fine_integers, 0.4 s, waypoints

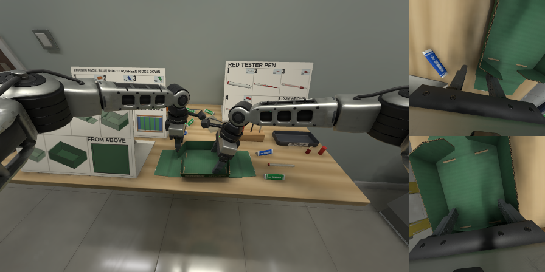R 460 -40 16, 0 31 -95, 100 0 0, 91. L 527 101 30, 0 9 -100, -100 1 0, 44. Base. Head 0 40. Camera 123 0 413, 77 0 -64, 0 -100 0
46047,-3991,1603,-20537,-20445,-3318,9123,52700,10146,3013,-21647,21882,903,4394,0,0,0,-1,6985

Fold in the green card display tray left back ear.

45947,-4072,328,-20566,-20447,-3191,9192,52867,5973,2903,-22077,22312,52,4373,10,1,0,-5,6985
